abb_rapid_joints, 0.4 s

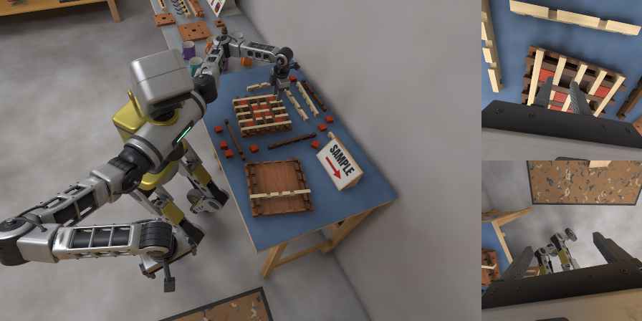R joints 2 115 14 121 -60 90 -117, 314 -345 191, 0 0 -100, -50 -86 0, 110. L joints 99 112 -90 113 -89 100 48, 245 519 84, 0 -1 -100, 72 -69 1, 32. Torso joints 346. Base. Camera 548 -437 983, -25 50 -83, 87 49 3
T_ROB_R: MoveAbsJ [2.1,115.4,13.6,120.8,-60.1,89.8,-116.5], vmax, fine, tool0;
T_ROB_R: g_MoveTo 110.0;
T_ROB_L: MoveAbsJ [99.5,111.6,-89.9,112.9,-89.4,99.5,47.6], vmax, fine, tool0;
T_ROB_L: g_MoveTo 32.3;
Set_torso [345.7];
Set_base [0.0,0.0,0.0];

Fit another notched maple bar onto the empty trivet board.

T_ROB_R: MoveAbsJ [2.1,115.5,13.8,120.6,-59.9,89.9,-116.6], vmax, fine, tool0;
T_ROB_L: MoveAbsJ [98.8,117.4,-88.4,98.6,-92.6,100.0,29.6], vmax, fine, tool0;
Set_torso [344.5];
Set_base [-0.1,0.0,0.0];
